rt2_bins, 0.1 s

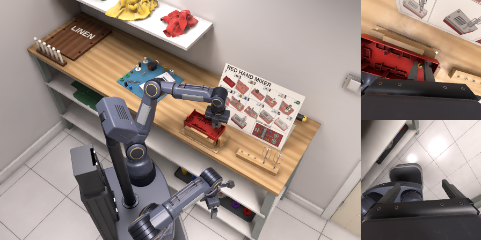R 296 -242 68, 0 0 -100, -1 -100 0, 110. L 470 124 91, 0 0 -100, 80 -60 0, 14. Base. Camera 17 -838 1484, 17 60 -79, 95 -30 -2

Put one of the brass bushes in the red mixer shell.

0 128 128 128 128 128 128 0 128 128 127 128 128 128 231 128 128 128
